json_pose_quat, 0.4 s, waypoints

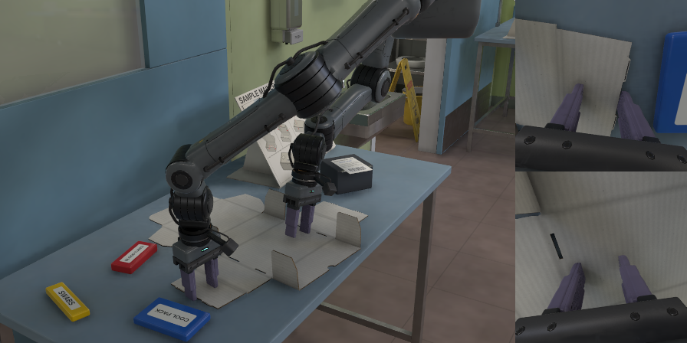R 288 111 870, 12 16 -98, 59 79 20, 48. L 488 379 865, -1 -9 -100, 64 76 -8, 49. Base. Camera 252 1482 1574, 9 -92 -37, -100 -9 -2
{"right": {"position": [0.288, 0.111, 0.870], "rotation": [0.033, 0.313, 0.945, 0.093], "gripper": 0.048}, "left": {"position": [0.488, 0.379, 0.865], "rotation": [0.008, 0.343, 0.938, -0.044], "gripper": 0.049}, "base": [0.000, 0.000, 0.000]}

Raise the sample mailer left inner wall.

{"right": {"position": [0.288, 0.110, 0.865], "rotation": [0.035, 0.313, 0.944, 0.099]}, "left": {"position": [0.483, 0.375, 0.869], "rotation": [0.086, 0.304, 0.946, -0.074], "gripper": 0.048}}
